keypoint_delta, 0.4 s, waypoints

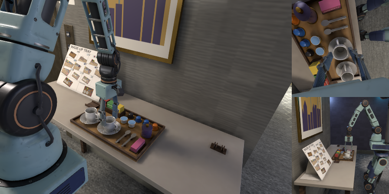R -123 442 609, 0 100 1, -52 1 -85, 64. Base. Camera 521, 5 46 89, 99 -10 0

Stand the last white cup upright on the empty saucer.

R498430492529500549468499450
